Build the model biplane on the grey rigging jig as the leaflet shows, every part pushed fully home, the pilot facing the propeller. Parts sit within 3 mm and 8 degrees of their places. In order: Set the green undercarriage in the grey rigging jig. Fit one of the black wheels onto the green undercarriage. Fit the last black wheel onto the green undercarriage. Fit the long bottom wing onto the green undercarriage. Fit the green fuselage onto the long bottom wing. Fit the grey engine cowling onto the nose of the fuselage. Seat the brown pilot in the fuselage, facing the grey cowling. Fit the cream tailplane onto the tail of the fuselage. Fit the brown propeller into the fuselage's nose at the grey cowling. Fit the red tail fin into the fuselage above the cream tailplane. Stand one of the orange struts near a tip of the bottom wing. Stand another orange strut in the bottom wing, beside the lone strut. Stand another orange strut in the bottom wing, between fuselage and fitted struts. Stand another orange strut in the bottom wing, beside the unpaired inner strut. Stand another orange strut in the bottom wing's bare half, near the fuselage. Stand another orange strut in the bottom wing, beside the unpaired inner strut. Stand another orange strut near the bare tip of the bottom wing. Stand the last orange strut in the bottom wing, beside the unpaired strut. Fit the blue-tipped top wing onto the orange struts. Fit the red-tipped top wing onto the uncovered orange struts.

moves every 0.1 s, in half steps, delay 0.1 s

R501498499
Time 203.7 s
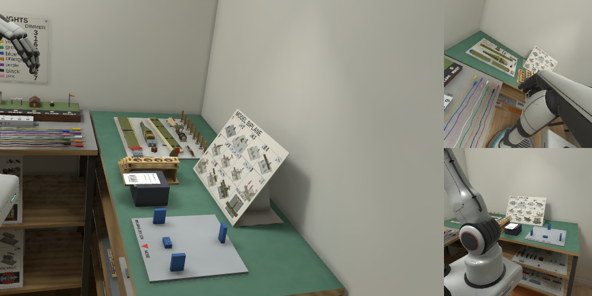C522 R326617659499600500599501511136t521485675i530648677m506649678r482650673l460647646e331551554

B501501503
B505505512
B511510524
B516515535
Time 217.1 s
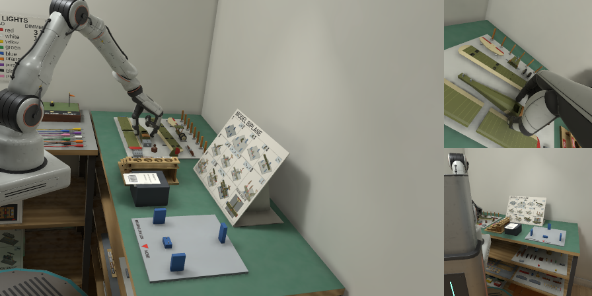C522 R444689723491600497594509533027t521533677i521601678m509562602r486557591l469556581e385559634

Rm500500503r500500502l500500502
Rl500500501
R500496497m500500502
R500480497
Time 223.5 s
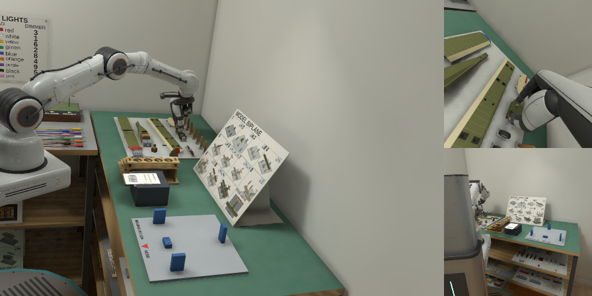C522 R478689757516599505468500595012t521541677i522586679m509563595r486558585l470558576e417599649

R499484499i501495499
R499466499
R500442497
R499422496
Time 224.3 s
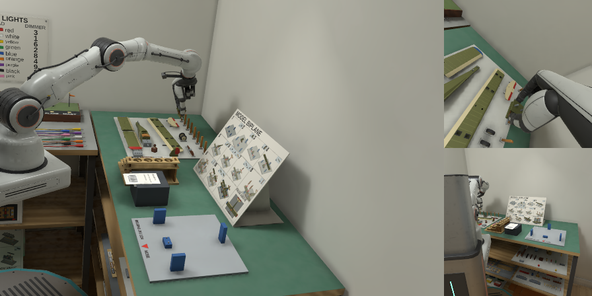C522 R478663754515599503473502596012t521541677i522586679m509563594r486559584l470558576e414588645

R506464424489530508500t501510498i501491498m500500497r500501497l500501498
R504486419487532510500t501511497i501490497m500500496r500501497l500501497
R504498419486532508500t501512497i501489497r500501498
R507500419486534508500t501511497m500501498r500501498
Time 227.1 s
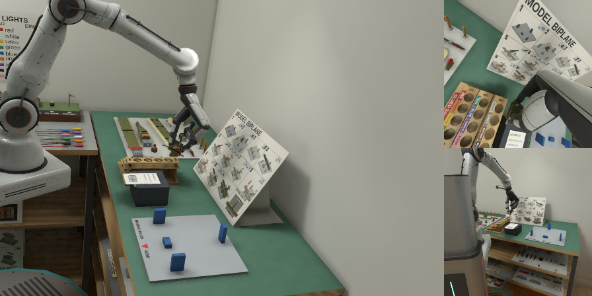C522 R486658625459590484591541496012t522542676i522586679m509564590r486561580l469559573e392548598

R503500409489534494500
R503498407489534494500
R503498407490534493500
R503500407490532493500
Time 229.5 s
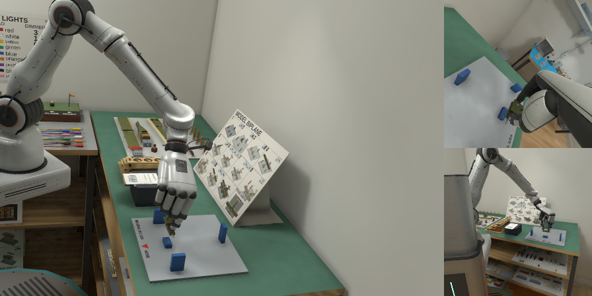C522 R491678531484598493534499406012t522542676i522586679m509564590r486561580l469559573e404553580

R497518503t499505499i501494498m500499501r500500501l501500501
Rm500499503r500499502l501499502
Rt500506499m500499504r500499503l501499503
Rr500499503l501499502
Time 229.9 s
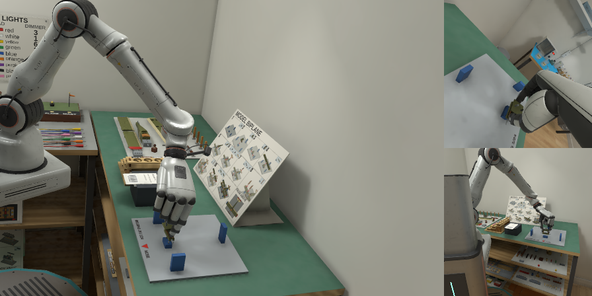C522 R491681532484598493534499406013t521541677i522586678m510563592r486560582l469558575e405554580

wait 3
R499498501
Rt501507499m499500501l500500501
hold
hold
R494502500500502497500
R492508500
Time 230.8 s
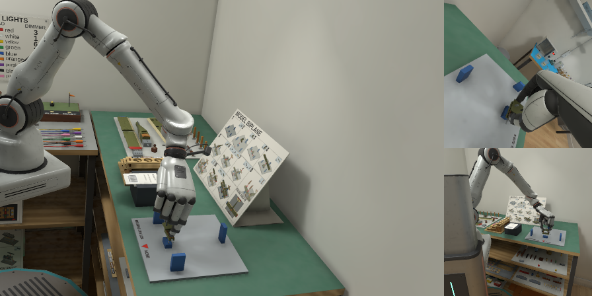C522 R491681532484598493534498406012t521541677i522587678m509563594r486559584l469558576e405553580

R492510500500502494500
R494510500
R497506500500502497500
hold
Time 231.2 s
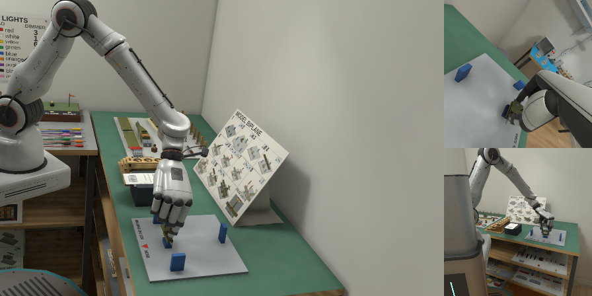C522 R490683532487599493532498405012t521541677i522587678m509563594r486559584l469558576e405553579

R499500501
R499502501
R497504500
R497502500
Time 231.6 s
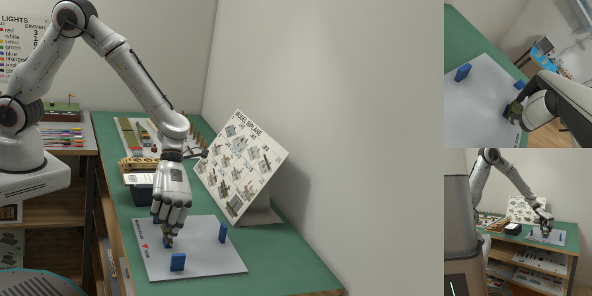C522 R490684532487599493532497405012t521541677i522587678m509563594r486559584l469558576e405554579

hold
Rt502507498
Rt501506498i500494499
hold
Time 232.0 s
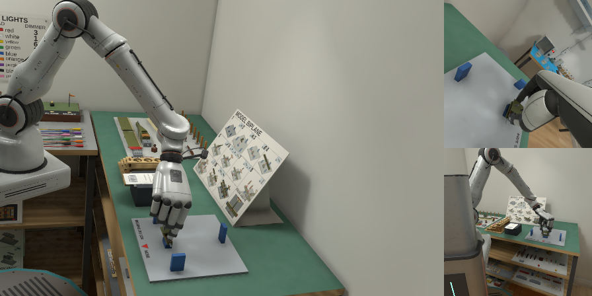C522 R490684532487599493532498405012t522542677i522587678m509563594r486559584l469558576e405554579

hold
R499504501
R499506501
R499504501
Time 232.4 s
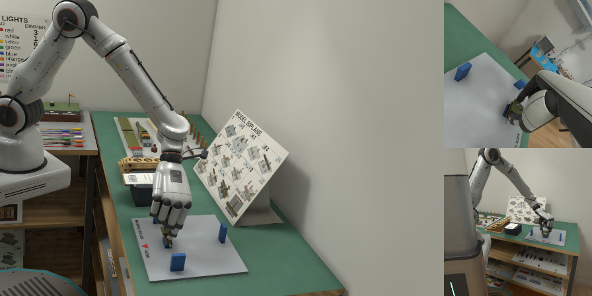C522 R490685532487599493532497405012t522542676i522587679m509563594r486559584l469558576e406554579

Ri501493498
Rt501507499i501492498l501500499
Rt501508498m500500498r499501498l501500498
Rt501510498i502491497m500501497r499501497l500501497
Ri502490497m500501496r500501497
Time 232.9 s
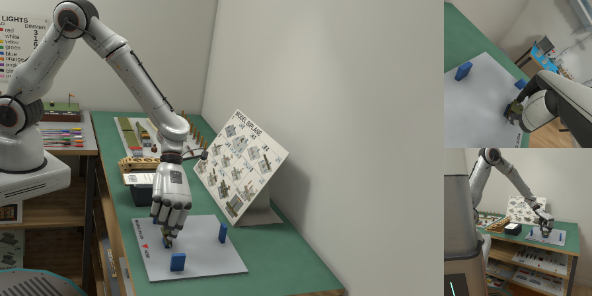C522 R490685532487599493532497405012t522542676i522587679m509563593r486560583l470558575e406554579

Rt501511498i502489497r500501498l500501498
Ri501489497r500501498
Rt501508498i501492498r500501499
Rt500502499i500497499r500500501
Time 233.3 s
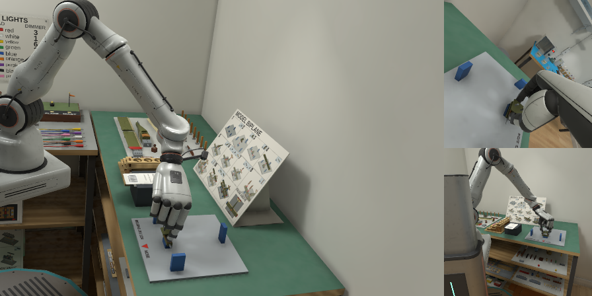C522 R490685532487599493532498405012t522542677i522587679m509564590r486561580l469559573e406554579

Rt500499500i500501500m500500501l500500501
Rt500499500i500501500
Rt500498500i500502500
Rt500497500i500502500
Rt500494500i499508500m500499502r500499502l501499501
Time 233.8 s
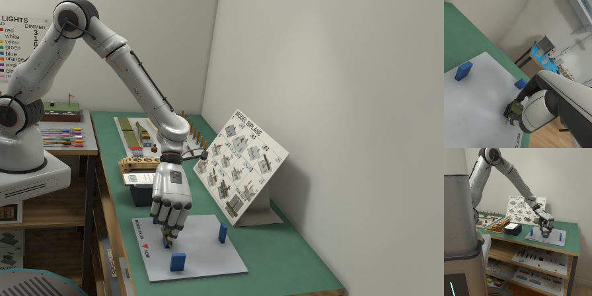C522 R490685532487599493532497405015t522540676i523588678m509564591r486560581l468559573e406554579

Rt500488500i499515499m500498507r500498506l501498505
Rt500492500i499515499m500500506r500499506l500499505
Rt500498500i500505500m500501506r500500505l501498506
Rt500503500i500498500m500499508r500501504l500500504
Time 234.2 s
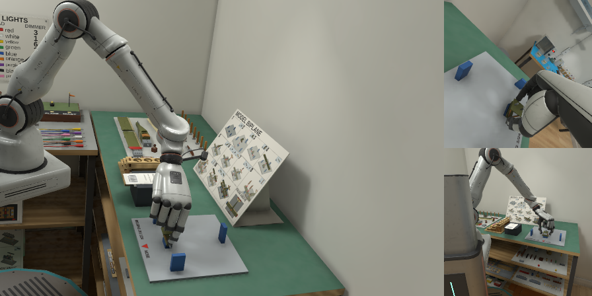C522 R490686532487599493532497405032t521530676i521604678m509563598r486559588l469557579e406554579

Rm500499507r500500503l501500502
Rr500500503l501500502
Rr500499502
Rm500500501l500499502
R500496500r500499501
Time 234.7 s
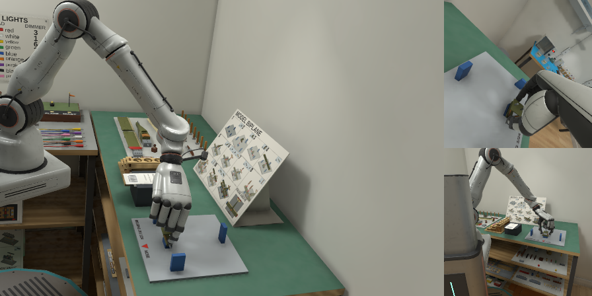C522 R490686532487599493532497405027t522533677i522601678m509562605r486559592l470556583e406554579

R500482500r500499501l500499501
R497462500r500499501
R497434500r500499501l501500501
R497416503t500502500i500499500
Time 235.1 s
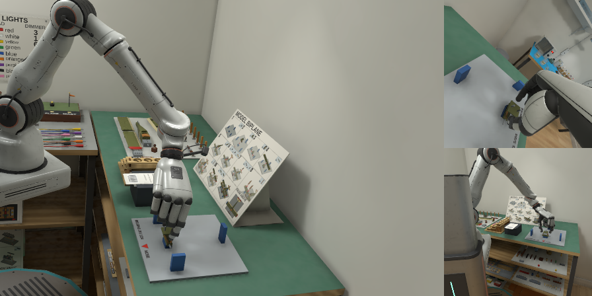C522 R490678531488599493532497405027t522533677i522601678m509562605r486557593l469555584e401552580

R499406516500496500500t500501500
R499408535501492501500t500505499i500496499m500500498r500500498l500500498
R497436565501486501500t500502500i500497500m499500500r499500500l501500500
R497468593501480501500t500502500i500499500l501500500
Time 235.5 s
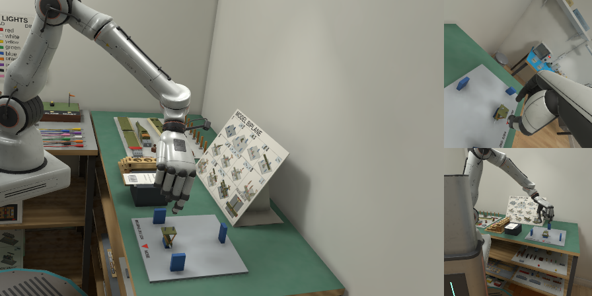C522 R490660539488599493538498407022t522537676i522598677m509562604r486557593l470556584e390547584

R496490609503478500500t499499501i499501501r500500501l500500501
R497498610504476501500t499500500m500500501
R497502610504474501500t500505499i500495499m500500499r500500498l500500499
R497500610506476500500t500501500i500498500m500501501r500501500l501500500
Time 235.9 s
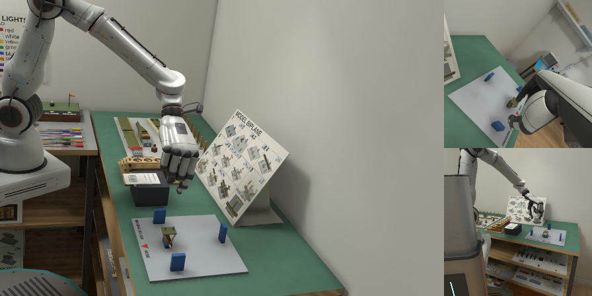C522 R489658562490599491554498416021t521538676i522599678m509561605r486557593l470556584e383545588

R496500609506476500500t500498500i500498500r500500501
R496502609506476500500r500500501l500500501
R497502610506476500500
R497502607506476500500
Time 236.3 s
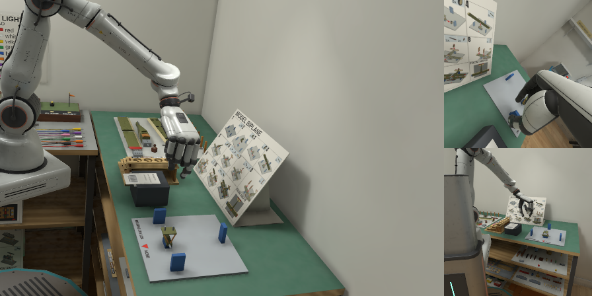C522 R489658586492599491568499426023t521536676i522598678m509562605r486557594l470555585e380544591

R496500609506476500500
R496500609506476500500
R497500610506476500500
R497502610506474500500
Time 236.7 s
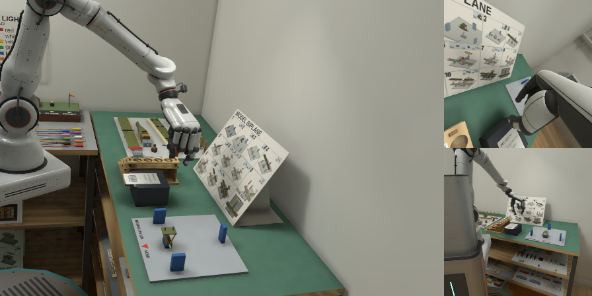C522 R488658610494599492580500440023t521536676i522598678m509562605r486557594l470555585e379544595

R497502607506474500500
R497502607506476500500
R497500610506476500500
R497500610506474500500
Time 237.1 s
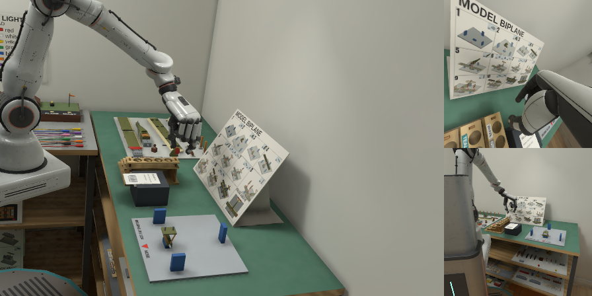C522 R488658633495600493589501455023t521536676i522598678m509562605r486557594l470555585e381545599

R497500610506476500500
R496500609506476500500
R497500607506474500500
R498500609506474500500
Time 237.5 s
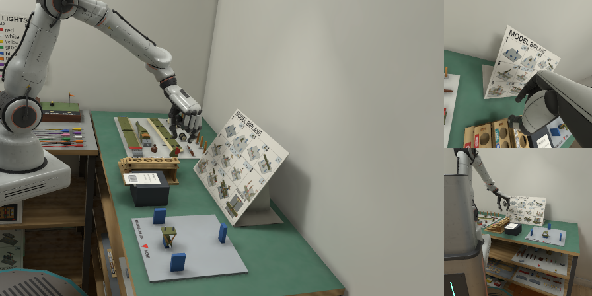C522 R487658657496600494596502473023t521536676i522598678m509562605r486557594l470555585e385547606

R497500607506476500500
R496500606506476500500
R497500607506476500500
R497500607504476499500
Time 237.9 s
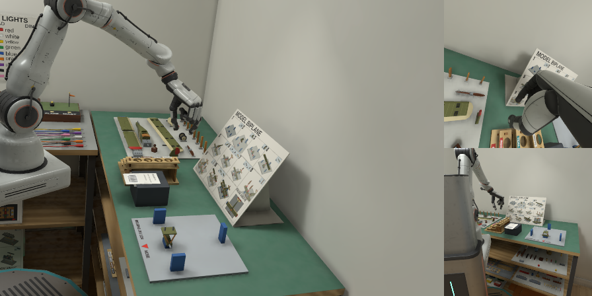C522 R487658681497600495600502490023t521536676i522598678m509562605r486557594l470555585e389551614

R497500607506476497500
R497500607507474499500
R498500606506474500500
R497500605506476500500
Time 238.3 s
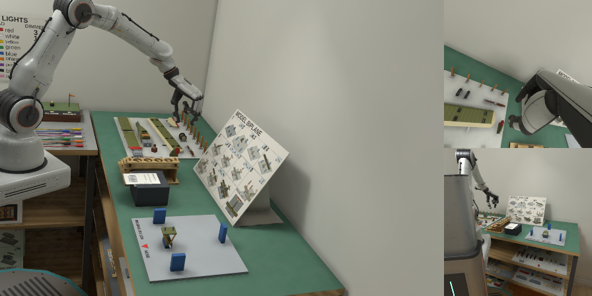C522 R486658704498600496600502509023t521536676i522598678m509562605r486557594l470555585e393556624

R497502605506476497500
R497506602506478497500
R498520592506480500500
R498536581506482500500
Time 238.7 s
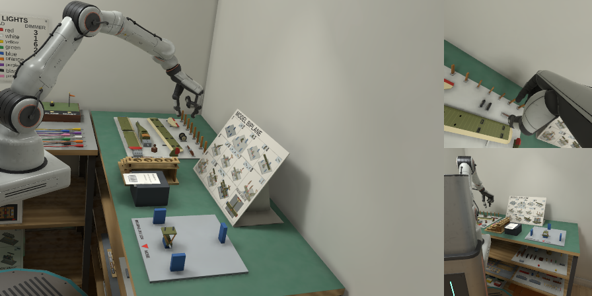C522 R486660727499600498597502526023t521536676i522598678m509562605r486557594l470555585e397565635

R499552555504486499500
R499562535504490499500
R499564518
R499562507
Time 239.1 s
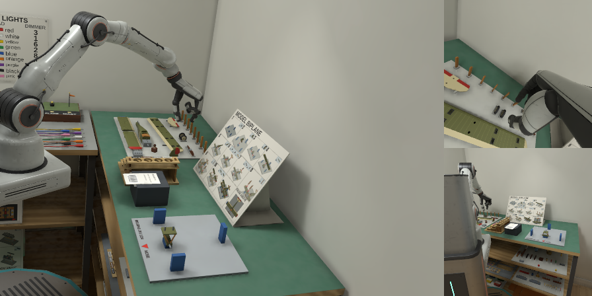C522 R486673736499600499594501533023t521536676i522598678m509562605r486557594l470555585e401572641

R500554500
R500544497
R500524497
R499506499
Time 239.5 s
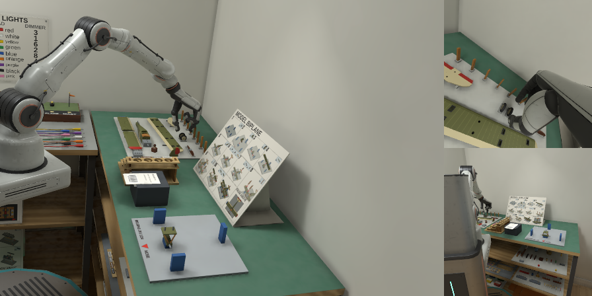C522 R486682736499600500594501533023t521536676i522598678m509562605r486557594l470555585e402575643

hold
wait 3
R500498497
R501498496
hold
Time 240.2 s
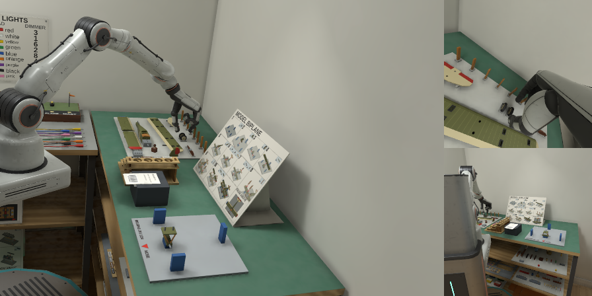C522 R486682736499600500594501533023t521536676i522598678m509562605r486557594l470555585e402575643

hold
hold
R500512494
R501526493501500499500
R501534496
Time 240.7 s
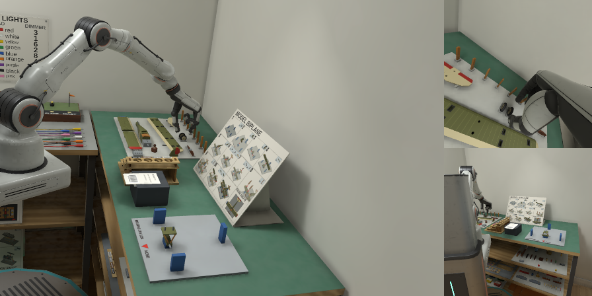C522 R486684735499600500594500533023t521536676i522598678m509562605r486557594l470555585e403575643

R500532497
R500526497
R500518497
R500506500
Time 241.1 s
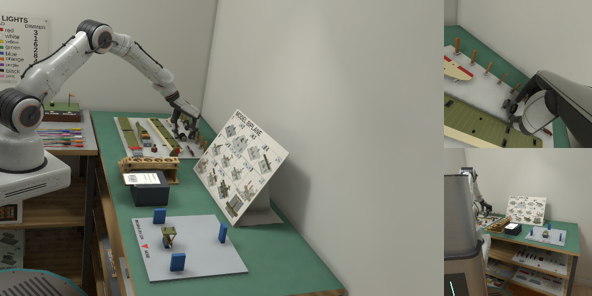C522 R486691735500600500594500533023t521536676i522598678m509562605r486557594l470555585e404578645

R499500499
hold
hold
hold
